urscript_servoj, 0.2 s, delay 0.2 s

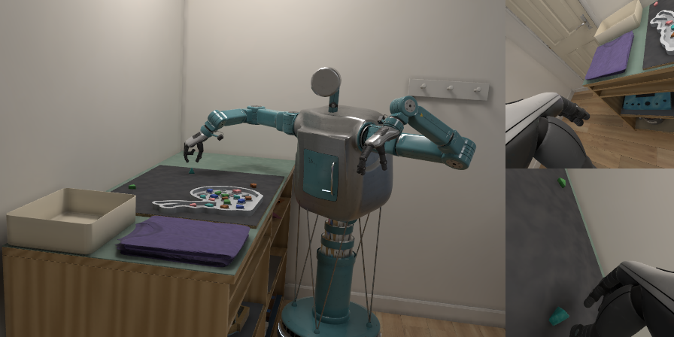R joints 100 100 -90 119 54 -71 41, 421 -552 927, -11 -24 -96, 93 -36 -1, 16, tips 15 24 124, 16 69 126, 6 43 74. L joints 116 104 -68 126 94 -87 23, 369 441 1080, 0 0 -100, -100 0 0, 96, tips 15 12 123, 21 -106 124, 4 -106 125. Torso joints 229. Base. Camera 1696 1480 1406, -61 -76 -21, -78 62 5
servoj([1.7433, 1.7429, -1.5694, 2.0683, 0.9503, -1.2305, 0.7204]) # right
rq_move(211) # right
set_thumb([0.015, 0.024, 0.124]) # right
set_index([0.016, 0.069, 0.126]) # right
set_middle([0.006, 0.043, 0.074]) # right
servoj([2.0204, 1.8095, -1.1899, 2.2024, 1.6418, -1.5153, 0.4085]) # left
rq_move(0) # left
set_thumb([0.015, 0.012, 0.123]) # left
set_index([0.021, -0.106, 0.124]) # left
set_middle([0.004, -0.106, 0.125]) # left
set_torso([0.229])
set_base([0.000, 0.000, 0.0000])

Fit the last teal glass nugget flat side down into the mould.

servoj([1.6559, 1.4962, -1.5799, 2.1478, 0.6215, -1.6433, 0.8023]) # right
set_middle([0.006, 0.043, 0.075]) # right
servoj([2.0213, 1.8109, -1.1889, 2.2035, 1.6434, -1.5158, 0.4085]) # left
